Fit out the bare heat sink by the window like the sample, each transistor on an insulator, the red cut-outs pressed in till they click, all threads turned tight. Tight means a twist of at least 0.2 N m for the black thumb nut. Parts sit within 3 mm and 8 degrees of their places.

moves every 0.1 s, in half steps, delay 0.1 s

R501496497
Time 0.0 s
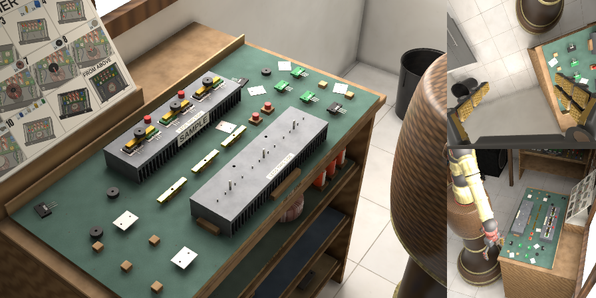C542 R602658570500600500416500445132e611511499

B500500502
B500501508
R499498496 B500503516
B501504525
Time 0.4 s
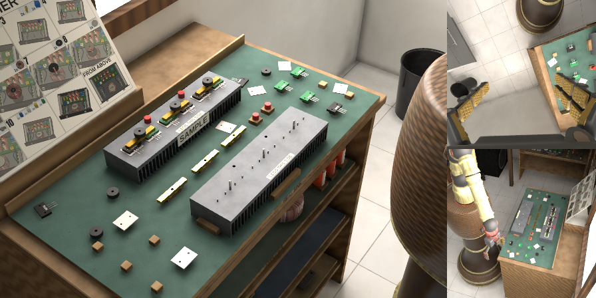C542 R600658569500600500417500444132e610511498

B501505534
B501506543
B501508550
B501509557
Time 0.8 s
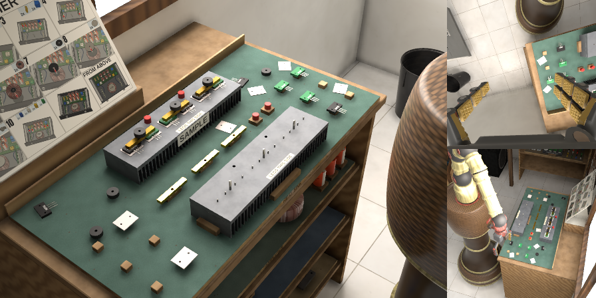C542 R582658565500600500424500435132e600511495

B501510563
B501511569
B501512574
B501513579
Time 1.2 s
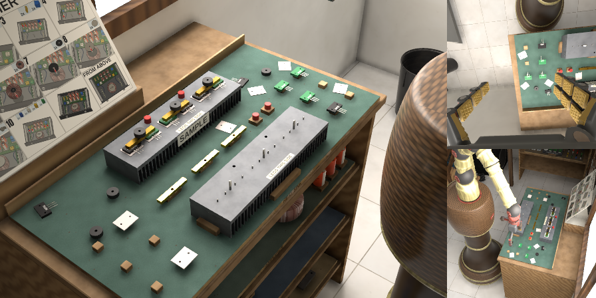C542 R555658553500600500438500421132e586511488

B501513583
B501513586
B501514588
B501514589
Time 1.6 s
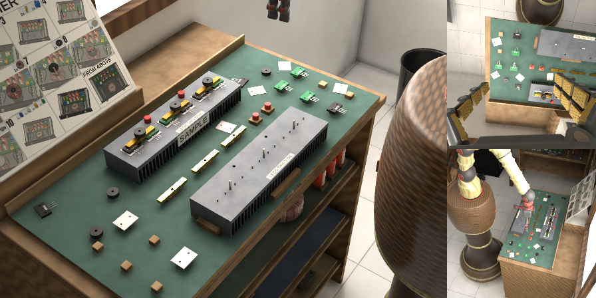C542 R521658527500600500461500408132e570511475

B501514589
B501514589
B501514588
B501513585
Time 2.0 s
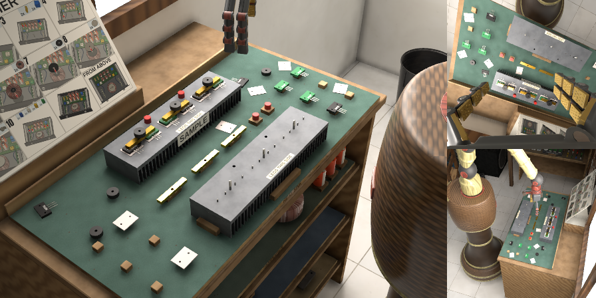C542 R499658500500600500483500402132e557511458

B501513581
B501512578
B501511573
B501510568
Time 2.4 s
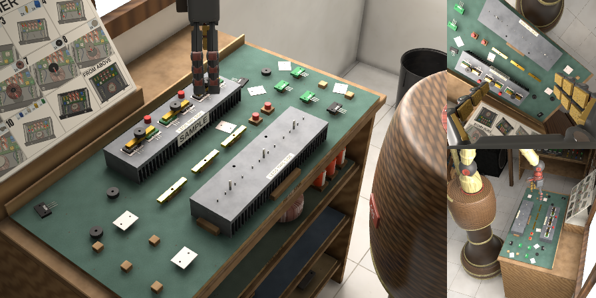C542 R484658469500600500505500400132e550511441

B501510561
B501509555
B501508547
B501506539
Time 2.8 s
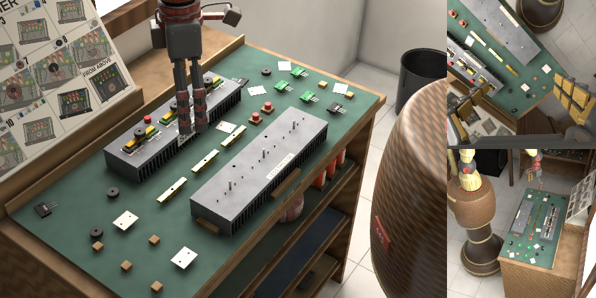C542 R477658442500600500522500402132e547511427

B501505531
B500503523
B500502514
hold
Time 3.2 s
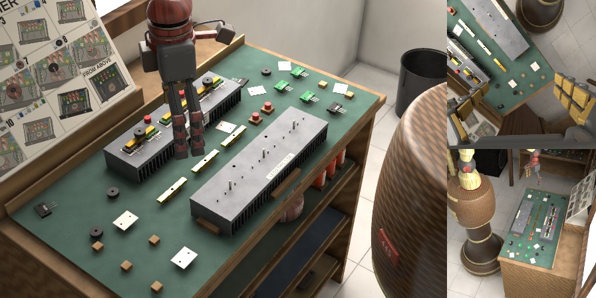C542 R476658433500600500528500404132e546511421

hold
B500500500
R502500499
R502510499e493516498
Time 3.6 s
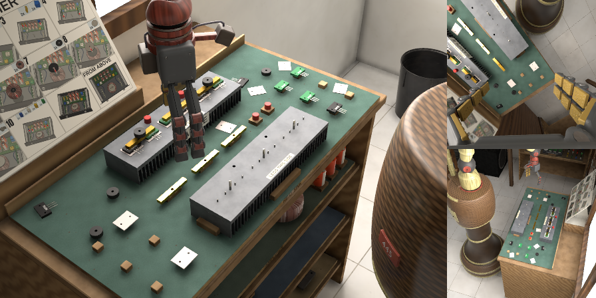C542 R476658434500600500528500404132e546511421

R504524499e495532498
R504538499e496546500
R504546499e493550498
R502552499e487554501
